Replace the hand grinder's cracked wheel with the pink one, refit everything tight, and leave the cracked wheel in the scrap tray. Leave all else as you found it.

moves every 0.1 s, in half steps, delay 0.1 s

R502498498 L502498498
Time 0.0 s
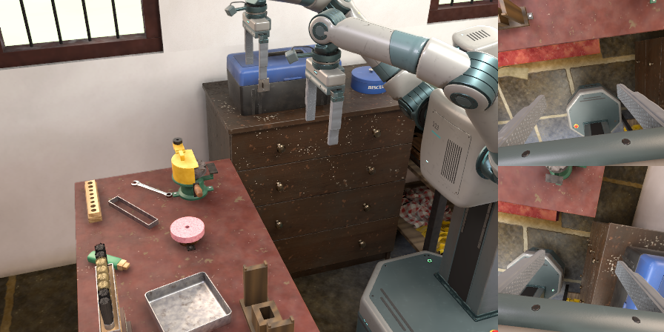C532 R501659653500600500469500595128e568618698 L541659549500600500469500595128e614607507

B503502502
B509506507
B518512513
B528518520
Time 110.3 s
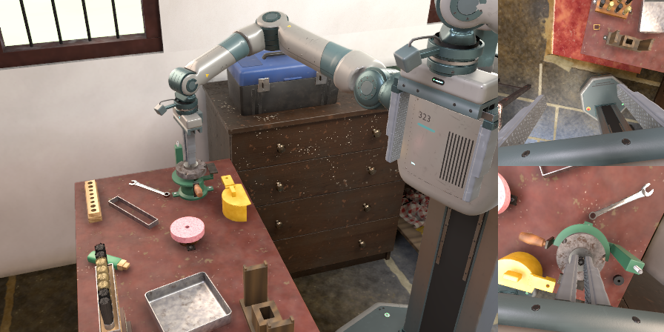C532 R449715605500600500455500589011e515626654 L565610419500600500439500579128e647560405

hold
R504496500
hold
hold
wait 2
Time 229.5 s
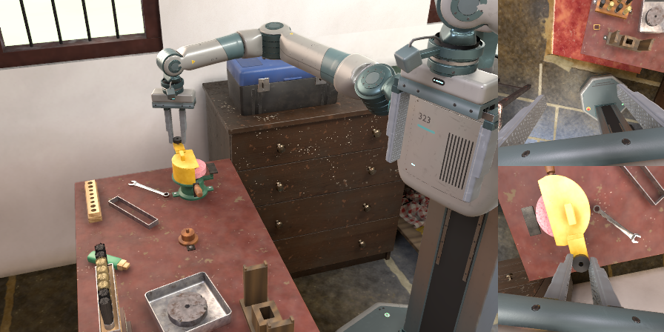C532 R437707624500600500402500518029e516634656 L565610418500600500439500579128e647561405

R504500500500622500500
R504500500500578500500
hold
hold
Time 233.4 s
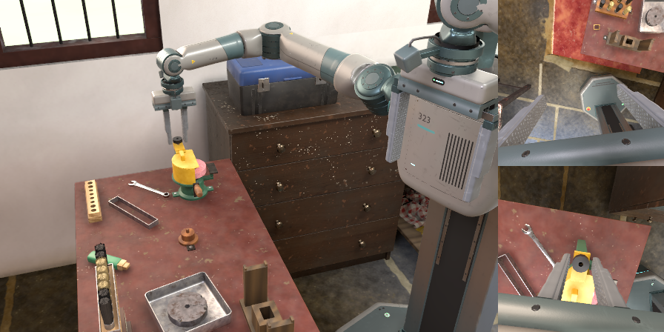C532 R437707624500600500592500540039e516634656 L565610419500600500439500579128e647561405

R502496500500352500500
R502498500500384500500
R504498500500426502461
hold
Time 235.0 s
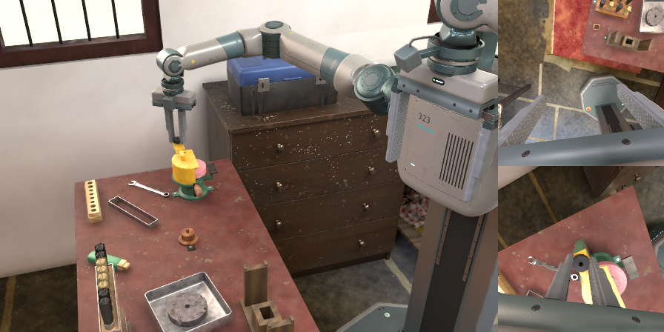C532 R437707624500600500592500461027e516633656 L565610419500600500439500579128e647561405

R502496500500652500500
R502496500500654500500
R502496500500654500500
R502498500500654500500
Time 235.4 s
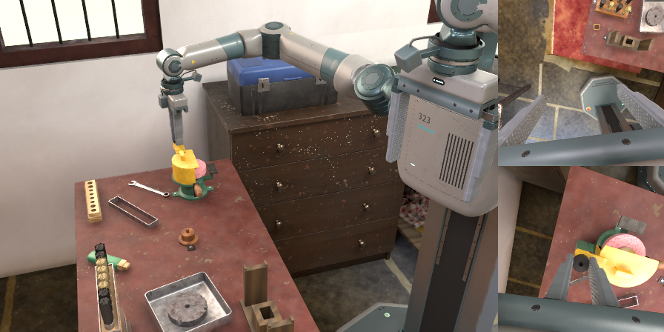C532 R437707624500600500533500406027e516634656 L565610419500600500439500579128e647561405

R502498500500654500500
R502498500500652500500
R502498500498652500500
R502498500500652500500
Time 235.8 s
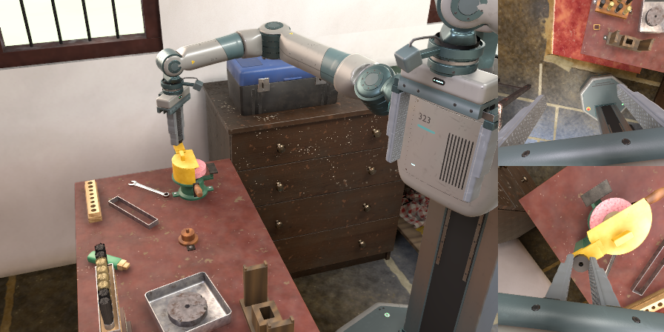C532 R437708624500600500453500412027e516634656 L565610418500600500439500579128e647561405

R502498500500654502500
R502498500500654502500
R502498500500654502500
R502498500500654502500
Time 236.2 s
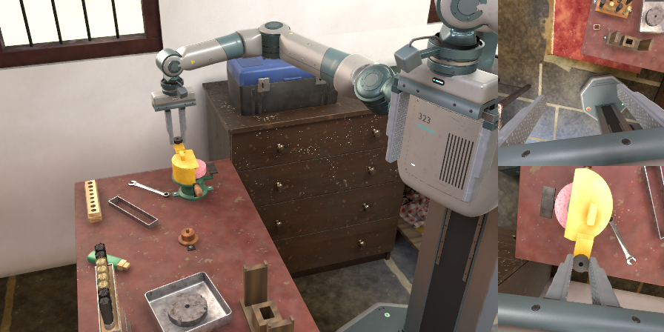C532 R437708624500600500403500476027e516634656 L565610419500600500439500579128e647561405

R502498500500654502500
R502498500500652502500e500508502
R502498500500624502500
R502498500500580502500
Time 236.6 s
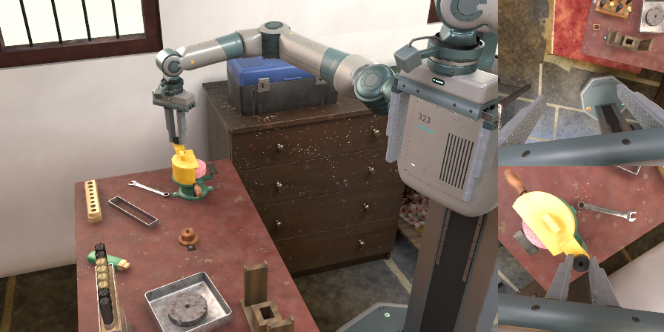C532 R437708624500600500416500555027e516634656 L565610418500600500439500579128e647561405

hold
hold
hold
hold
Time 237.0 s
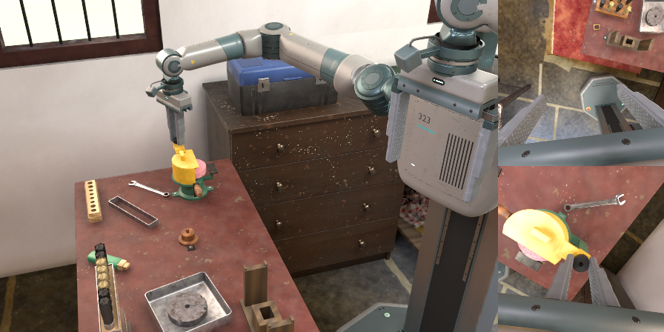C532 R437708624500600500433500574027e516634656 L565610419500600500439500579128e647561405

R504496500500492502511
R504496500500454502500
R504496500500410502500
R502498500500374500500
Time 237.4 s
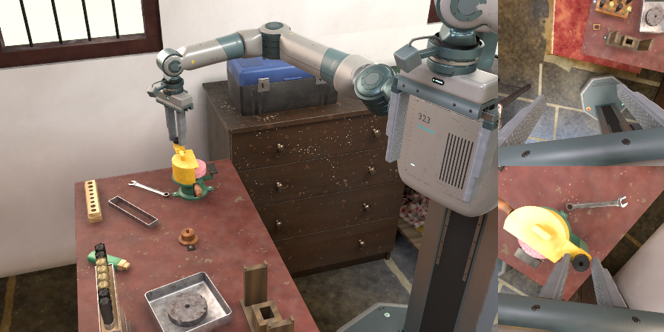C532 R437708625500600500424500566038e516634656 L565610419500600500439500579128e647561405

R502498500502358500500
R502498498502352500500
R502496498500350502500
R502496498500348502500
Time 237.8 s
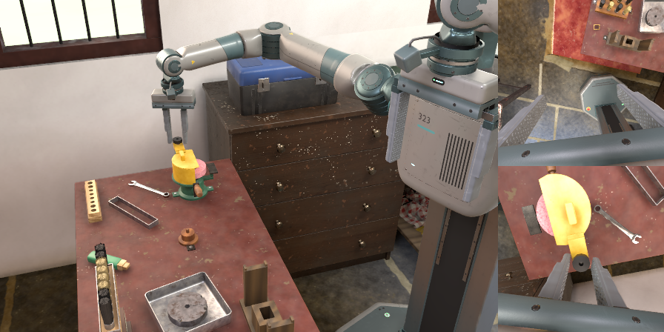C532 R437708625500600500400500496038e516634656 L565610419500600500439500579128e647561405

R502496500500348500500
R502498500500348500500
R502498500500348500500
R502498500500348500500
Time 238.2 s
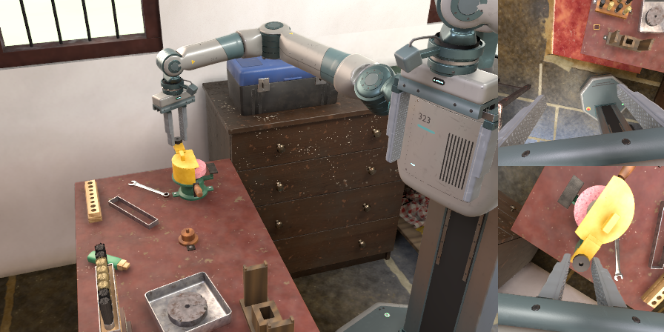C532 R437708625500600500435500424038e516634656 L565610419500600500439500579128e647561405

R504496500500348502500
R504496500500348502500
R504496498500348500500
R502498498500348500500
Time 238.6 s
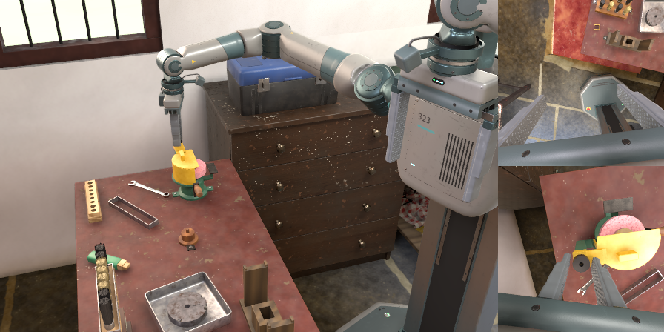C532 R437708625500600500512500401038e516633656 L565610419500600500439500579128e647561405

R502498500500348500500
R502498500500348500500
R502496500500348500500
R502496500500348500500e498510500
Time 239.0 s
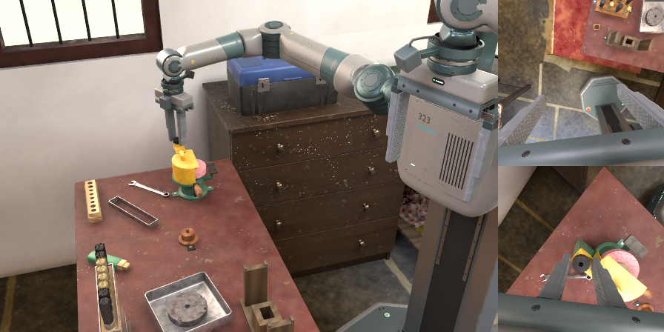C532 R437708625500600500581500442038e516633656 L565610419500600500439500579128e647561405

R502496500500348500500
R502498498500348500500
R504498498500348500500
R504498498500348500500
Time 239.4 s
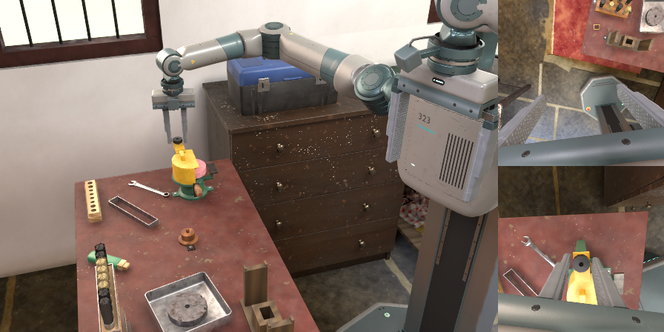C532 R437708625500600500598500520038e516634656 L565610419500600500439500579128e647561405

R504496500500348500500
R502496500500352500500
R502498500500384500500
R502498500500426500462
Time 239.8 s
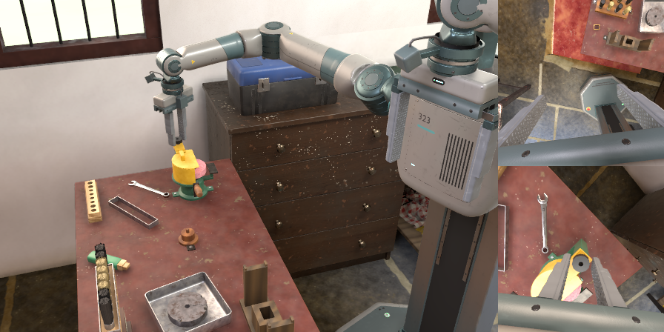C532 R437707625500600500553500585038e516634656 L565610419500600500439500579128e647561405

hold
hold
R504496500500530502500
R504496500500578502500
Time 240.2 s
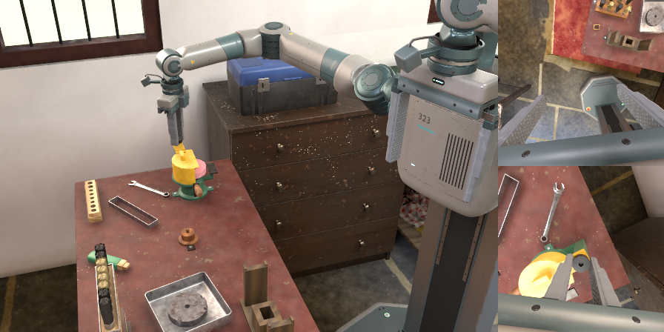C532 R437708624500600500533500595029e516634656 L565610419500600500439500579128e647561405

R504498500500618500500
R504498500500640500500
R504498500500650500500
R504498500500652500500
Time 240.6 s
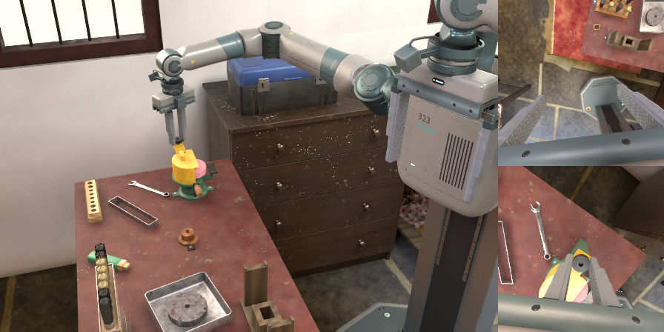C532 R437708624500600500581500559029e516634656 L565610419500600500439500579128e647561405

R502498500500652500500
R502498500500652500500e496510500
R502498500500654500500
R502498500500654500500
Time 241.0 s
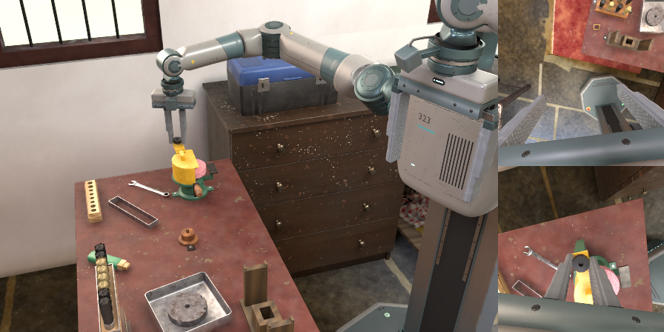C532 R437708625500600500598500481029e516633656 L565610418500600500439500579128e647561405

R502498500500654500500
R502498500500652500500
R502498500500652500500
R502498500500654500500
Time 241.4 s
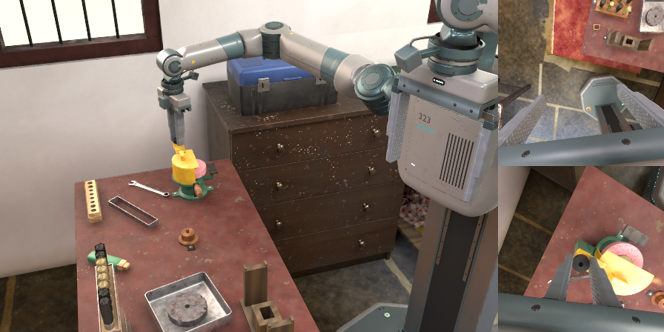C532 R437708624500600500552500414029e516634656 L565610418500600500439500579128e647561405

R502498500500654500500
R502498500500654500500
R502498500500652500500
R502498500500652500500
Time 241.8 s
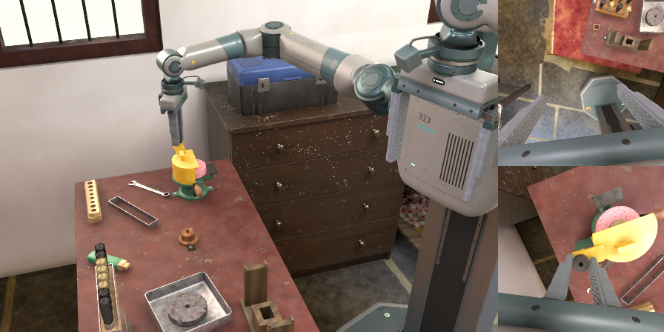C532 R437708624500600500471500404029e516634656 L565610419500600500439500579128e647561405

R502498500500654500500
R502498500500654500500
R502498500500654500500
R502498500500652500500e498508500
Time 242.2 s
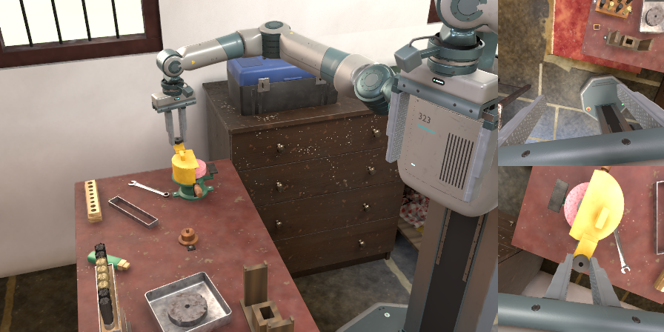C532 R437708624500600500410500456029e516633656 L565610419500600500439500579128e647561405

R502498500500652500500
R502498500500652500500
R502498500500654500500
R504498500500626500500
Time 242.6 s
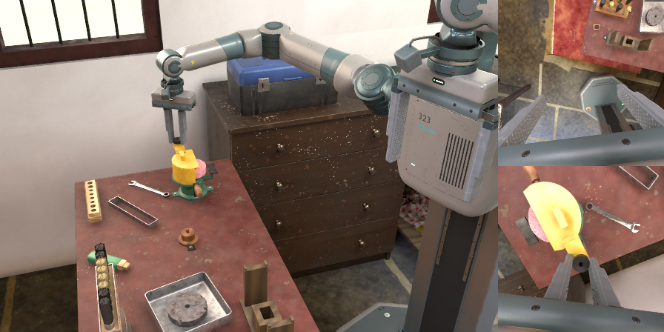C532 R437708624500600500407500537029e516634656 L565610419500600500439500579128e647561405

R504498500500580500500
hold
hold
hold
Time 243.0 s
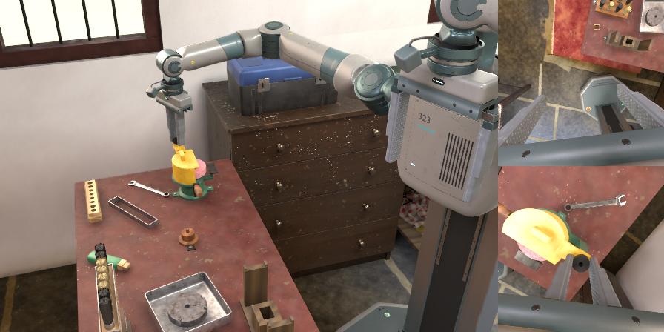C532 R437708624500600500432500573029e516634656 L565610418500600500439500579128e647561405

hold
R504498500500494500510
R504498500500454500500
R502496500500410502500
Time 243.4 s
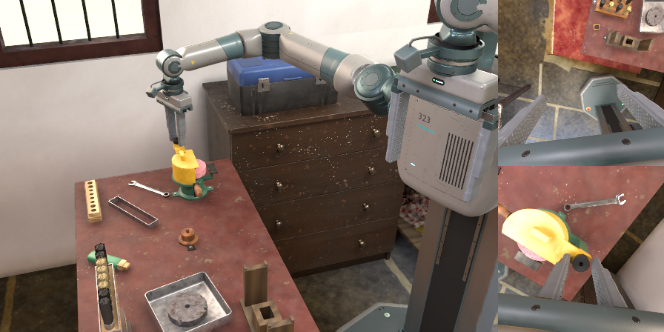C532 R437708625500600500431500573039e516634656 L565610419500600500439500579128e647561405

R502496498500374502500
R502496498500358500500
R502496498500352500500
R502496500500350500500
